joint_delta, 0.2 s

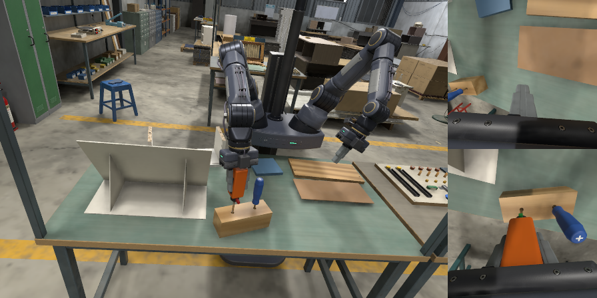R joints 5 50 2 62 -19 57 -18, 655 -259 188, 20 8 -98, -35 94 0, 42. L joints -2 25 -4 110 9 40 -8, 448 144 195, 9 -41 -91, 0 91 -41, 0. Torso joints 591. Base. Camera 1298 -367 682, -87 7 -49, 2 99 11

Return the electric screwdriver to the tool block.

R506515498511498471500490
